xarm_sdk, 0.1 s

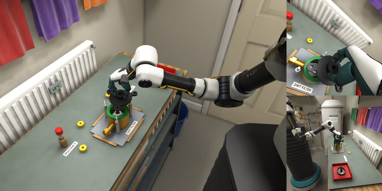R 457 -410 168, 0 0 -100, 89 -45 0, 28, tips 15 26 124, 23 70 125, 6 69 125, -10 43 56, -22 42 51. Base. Camera 336 234 756, 3 -74 -67, -100 -6 2
arm.set_servo_cartesian([457.1, -410.3, 167.5, -179.9, 0.2, 63.1])
arm.set_gripper_position(252)
arm.move_thumb(15.1, 26.2, 123.8)
arm.move_index(23.5, 69.8, 125.2)
arm.move_middle(5.8, 69.5, 124.8)
arm.move_ring(-9.9, 42.9, 55.8)
arm.move_little(-21.9, 42.1, 50.6)
base.move(0.0, 0.0, 0.0)

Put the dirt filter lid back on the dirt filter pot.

arm.set_servo_cartesian([470.6, -384.4, 161.9, -179.9, 0.2, 71.1])
arm.set_gripper_position(121)
arm.move_thumb(16.7, 51.0, 115.1)
arm.move_index(21.7, 56.1, 121.7)
arm.move_middle(6.2, 57.1, 120.5)
arm.move_ring(-10.1, 43.2, 55.6)
arm.move_little(-21.2, 41.3, 51.3)
base.move(0.0, -0.2, 0.0)
